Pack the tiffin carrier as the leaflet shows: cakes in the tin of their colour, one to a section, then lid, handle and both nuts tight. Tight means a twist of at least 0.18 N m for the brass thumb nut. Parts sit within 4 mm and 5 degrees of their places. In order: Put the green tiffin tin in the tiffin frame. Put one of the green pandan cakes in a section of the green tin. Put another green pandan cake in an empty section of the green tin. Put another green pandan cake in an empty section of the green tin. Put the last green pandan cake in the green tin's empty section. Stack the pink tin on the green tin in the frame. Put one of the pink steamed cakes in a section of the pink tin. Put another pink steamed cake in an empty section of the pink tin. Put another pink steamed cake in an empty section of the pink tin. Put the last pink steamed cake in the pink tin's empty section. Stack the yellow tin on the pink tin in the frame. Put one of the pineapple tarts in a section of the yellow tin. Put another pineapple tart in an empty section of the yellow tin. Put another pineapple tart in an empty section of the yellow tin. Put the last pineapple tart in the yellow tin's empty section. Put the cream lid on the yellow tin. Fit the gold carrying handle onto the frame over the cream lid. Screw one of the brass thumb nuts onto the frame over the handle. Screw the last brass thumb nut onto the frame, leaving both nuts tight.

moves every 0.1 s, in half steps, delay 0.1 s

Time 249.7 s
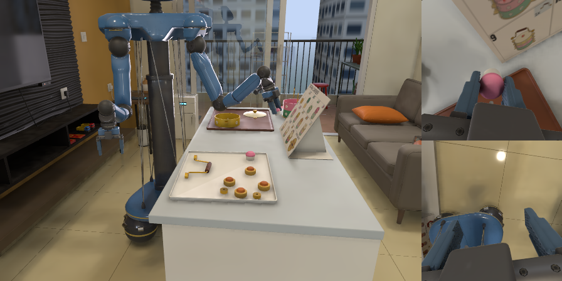C520 R375644609501600495402500482094e373610688 L595609678536593492429522434035e516602708

L546488591500498496500
L539490580499498494500
L530492557500498496500
L518496535
L509498515501500498500
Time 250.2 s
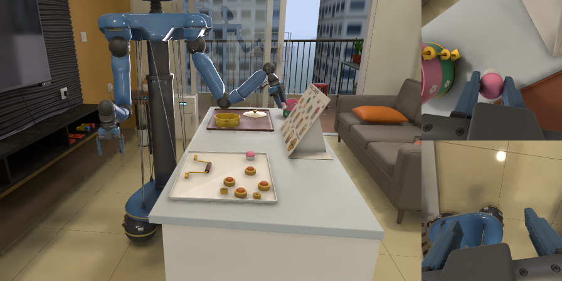C520 R375644609501600495402500482094e373610688 L607606698539592493430525433035e521601714

L502498504
hold
hold
hold
B505498500
B514495500
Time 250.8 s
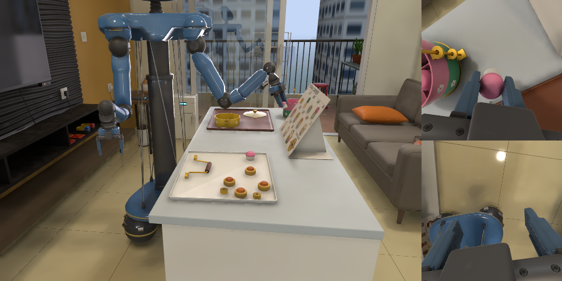C520 R375644609501600495402500482094e373610687 L607606699540591493431525433035e521601714

B523493500
B529491500
B532489499
B531489499
B526492500
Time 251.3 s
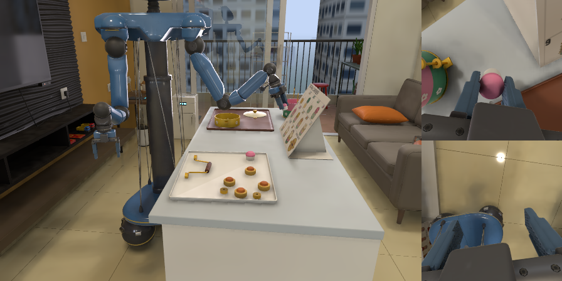C520 R373645594501600495402500483094e370610671 L605606684540591493430525433035e519601698

B518494500
B508497500
hold
hold
hold
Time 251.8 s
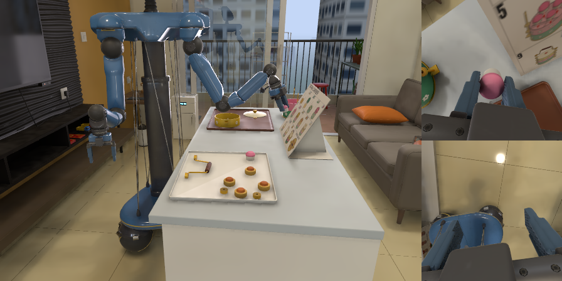C520 R372644588501600495402500483094e370610666 L604606678540591493431525433035e518601693

hold
hold
L504498509
L509496530
L519492555502502504500
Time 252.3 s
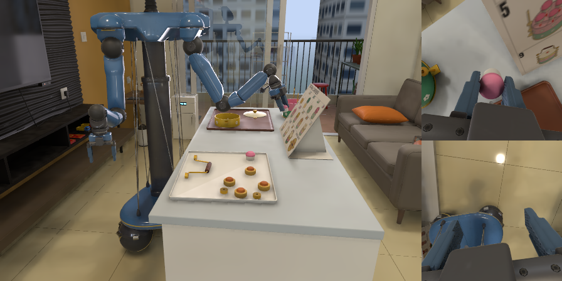C520 R372645588501600495402500483094e370610666 L605606679540591493431525433035e519601694

L528490575503502507500
L533488590504502509500
L535486598504502509500
L535484601505502508500
L534486603506504509500
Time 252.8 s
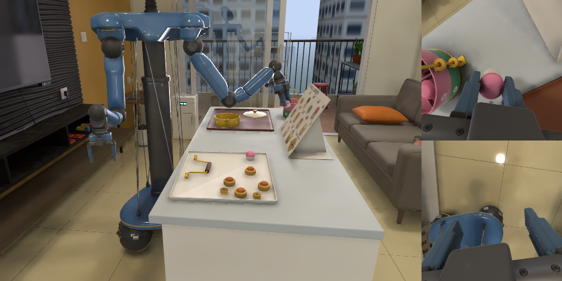C520 R372644588501600495402500483094e370610666 L614603702533594495427522435035e530593704

L536486604508502510500
L534486603507502512500
L532486601505502518500
L532486599505502522500
L528492589504502524500
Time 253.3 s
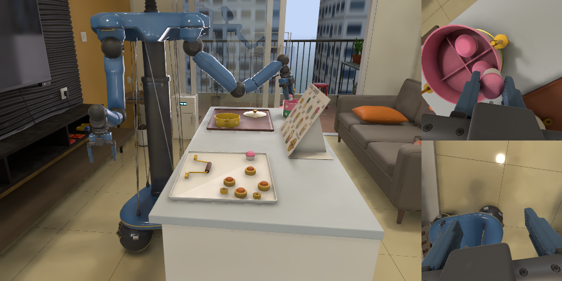C520 R372644588501600495402500483094e370610666 L624600730520598500423515438035e545578716

L522500573503502525500
L511510543500500522500
L501518517499500516500
L499516502501500510500
L501504498501500503500
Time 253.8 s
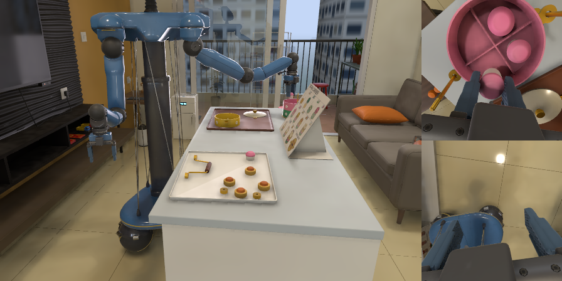C520 R372644588501600495402500483094e370610666 L627602743500600500421500439035e553563722

hold
hold
L499508502
L500518504
L500530504
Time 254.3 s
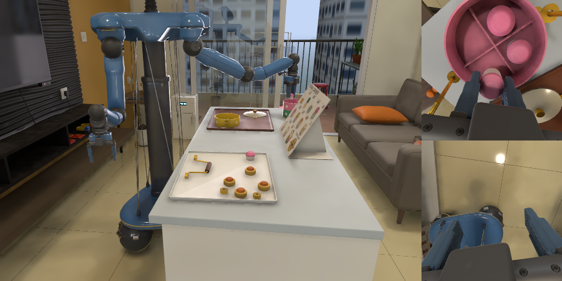C520 R372644588501600495402500483094e370610666 L627604743500600500421500439035e553564722

L501540503
L500544500
L500540500
L500528500
L500516500500500500513
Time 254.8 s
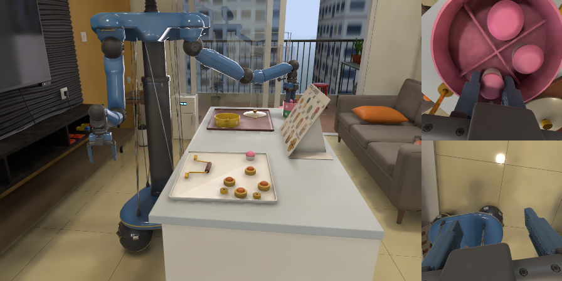C520 R372644588501600495402500483094e370610666 L627614744500600500421500439035e551566722

L500506500
hold
hold
hold
hold
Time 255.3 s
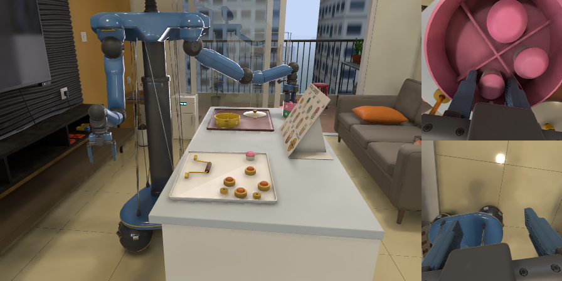C520 R372644588501600495402500483094e370610666 L628616744500600500421500439048e551566722

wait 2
L502486501503500492500
L502470501505500484500
L502446501505496484500
L502428497503494488503
L499434483501490487500
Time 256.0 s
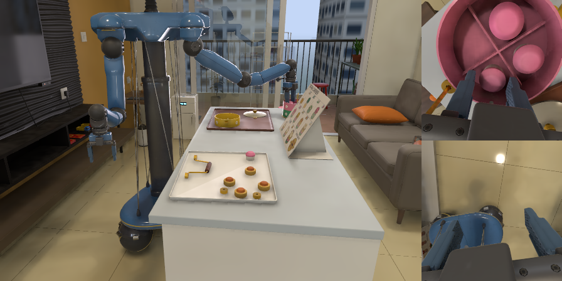C520 R372644588501600495402500483094e370610666 L628607744510599503422510438048e549571721

L492456464500484486500
L484482440499482487500
L478500419497482486500
L473510405495482485500
L470512398493480486500
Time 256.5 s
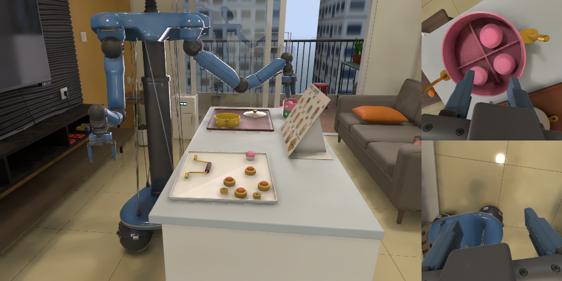C520 R372644588501600495402500483094e370610666 L624599729523597504435519427051e541583712

L470510395491480487500
L471510396489480488500
L470512398487480491500
L469512397485482493500
L467510396486482496500
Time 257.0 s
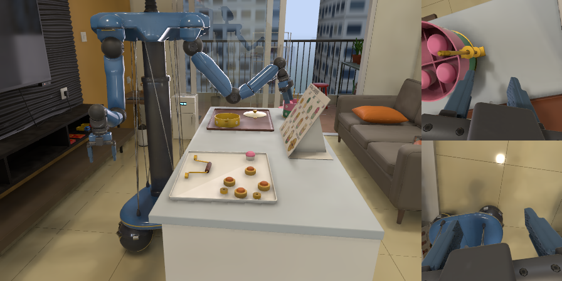C520 R372644588501600495402500483094e370610666 L615602700533594501452517414051e529594699

L467510396485482498500
L469510397483482501500
L469510397483482504500
L467512396485482505500
L465512395485482505500
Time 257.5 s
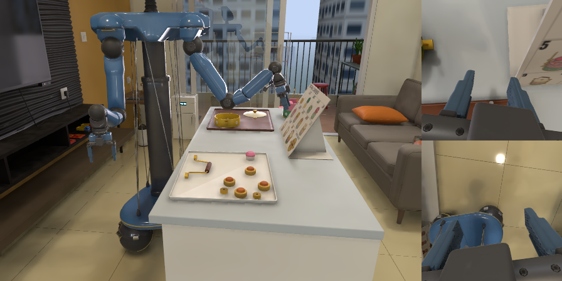C520 R372644588501600495402500483094e370610666 L605605672534594493468505405051e522598689

L465510395484482506500
L466510397486482507500
L466510397486482510500
L466510397488482511500
L463512398491480513500
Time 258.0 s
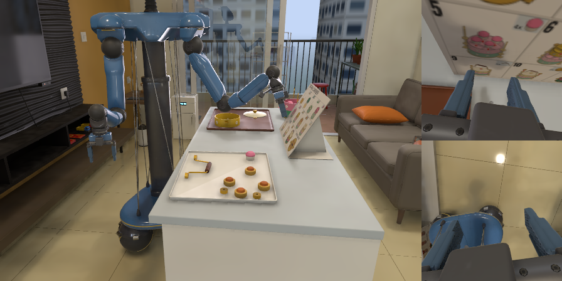C520 R372644588501600495402500483094e370610666 L595608643528595487486491401051e519598678

L463510398491480513500
L459510400493478515500
L457510401493476515500
L453510403496476514500
L449510406499480516500
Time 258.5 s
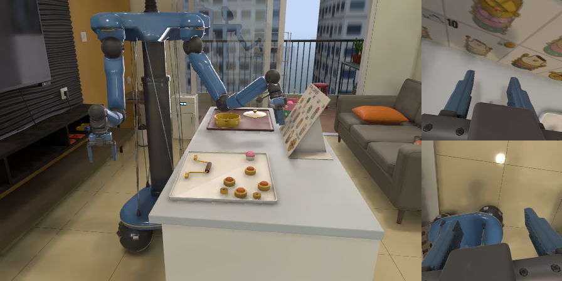C520 R372644588501600495402500483094e370610666 L583612616518597486509484402051e518593665

L445510408502482515500
L444510410503482514500
L440510412504482512500
L438510415504482512500
L435510416505480510500
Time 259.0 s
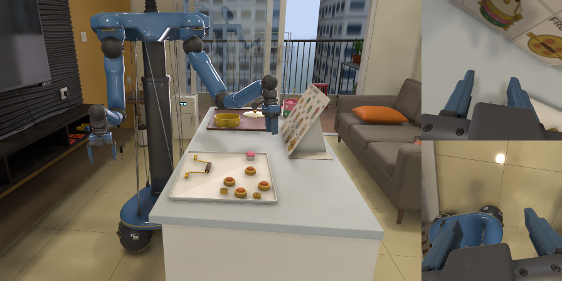C520 R372644588501600495402500483094e370610666 L567615591507599492528491405051e515586651

L432508416506480509500
L432508416506480509500
L434510417505480508500
L439508425502480504500
L448506433502482501500
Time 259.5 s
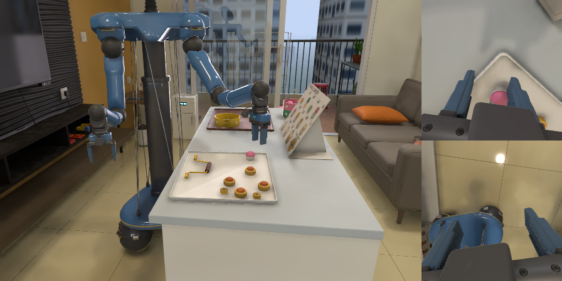C520 R372644588501600495402500483094e370610666 L549618568500600499547499412051e510575636

L462504452500488500500
L476502470500494500500
L490500486
L498500496499498502500
hold
